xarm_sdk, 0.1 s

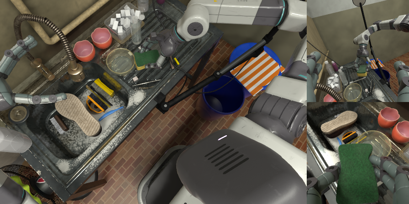R 537 -251 872, 42 49 -76, 81 -58 7, 44, tips 0 -32 146, 12 28 147, -12 29 147. L 598 41 1110, -29 -96 -7, -91 29 -31, 126, tips 0 75 145, 12 -74 147, -12 -74 147. Camera 265 43 1550, 19 -25 -95, -75 -67 3
right.set_servo_cartesian([536.9, -251.2, 872.3, 174.9, -40.1, 57.6])
right.set_gripper_position(296)
right.move_thumb(0.0, -32.3, 145.9)
right.move_index(11.5, 28.4, 146.9)
right.move_middle(-11.5, 29.2, 147.2)
left.set_servo_cartesian([597.9, 41.3, 1110.3, -103.0, -71.7, 175.7])
left.set_gripper_position(850)
left.move_thumb(0.0, 75.2, 145.4)
left.move_index(11.5, -74.1, 146.5)
left.move_middle(-11.5, -74.1, 146.5)

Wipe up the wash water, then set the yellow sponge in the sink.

right.set_servo_cartesian([520.5, -254.7, 875.6, 175.4, -40.5, 58.3])
right.set_gripper_position(195)
right.move_thumb(0.0, -27.1, 145.0)
right.move_index(11.5, 24.3, 146.2)
right.move_middle(-11.5, 24.7, 146.4)
left.set_servo_cartesian([597.8, 41.1, 1110.3, -102.9, -71.6, 175.6])
